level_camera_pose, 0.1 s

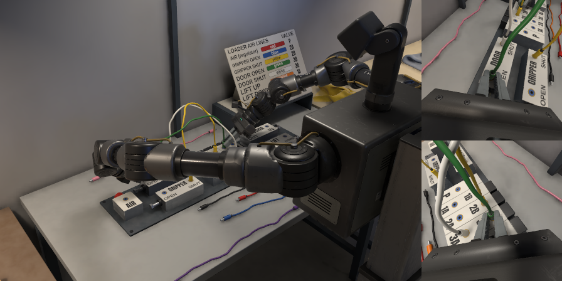R 62 926 1481, -68 70 -22, -32 -1 95, 12. L -226 928 1270, 49 65 58, 76 1 -65, 12. Base. Camera 1002, 0 53 85, 100 0 0
R516731620432570478468499595012 L443732567549565558576501435012 B500500500

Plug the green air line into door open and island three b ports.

R515736620433571478468500595000 L443736567549566557576500435000
